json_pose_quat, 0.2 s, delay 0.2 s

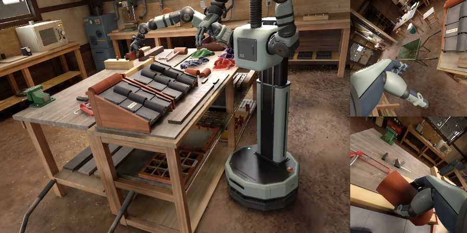R 542 -626 1103, 18 6 -98, 17 -99 -3, 49, tips 14 9 105, 16 70 105, 3 70 105, -10 70 102. L 519 118 1260, 0 0 -100, -100 0 0, 81, tips 13 10 103, 18 -89 104, 3 -89 105, -11 -90 102. Base. Camera 1297 1070 1516, -45 -77 -44, -82 56 -14
{"right": {"position": [0.542, -0.626, 1.103], "rotation": [0.021, -0.992, -0.084, -0.092], "gripper": 0.049, "thumb": [0.014, 0.009, 0.105], "index": [0.016, 0.070, 0.105], "middle": [0.003, 0.070, 0.105], "ring": [-0.010, 0.070, 0.102]}, "left": {"position": [0.519, 0.118, 1.260], "rotation": [0.000, -0.707, 0.707, 0.001], "gripper": 0.081, "thumb": [0.013, 0.010, 0.103], "index": [0.018, -0.089, 0.104], "middle": [0.003, -0.089, 0.105], "ring": [-0.011, -0.090, 0.102]}, "base": [0.000, 0.000, 0.000]}

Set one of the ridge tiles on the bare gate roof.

{"right": {"position": [0.616, -0.580, 1.088], "rotation": [0.025, -0.969, -0.229, -0.086], "gripper": 0.034, "thumb": [0.015, 0.052, 0.091], "index": [0.016, 0.045, 0.101], "middle": [0.004, 0.056, 0.102], "ring": [-0.009, 0.064, 0.101]}}
